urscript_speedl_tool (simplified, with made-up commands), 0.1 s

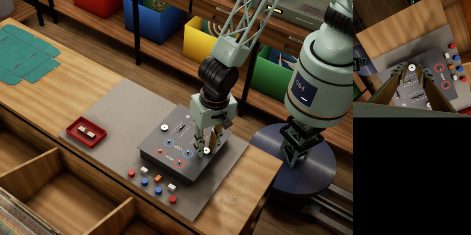R 140 1055 797, 0 100 0, -92 0 -39, 33. Base. Camera 1154, 3 75 66, 100 -4 0

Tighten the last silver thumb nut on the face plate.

speedl(in_tool([0.000, 0.000, 0.006, 0.00, 0.00, -1.52]), a=5)
rq_move(207)
set_base([0.000, 0.000, 0.00])
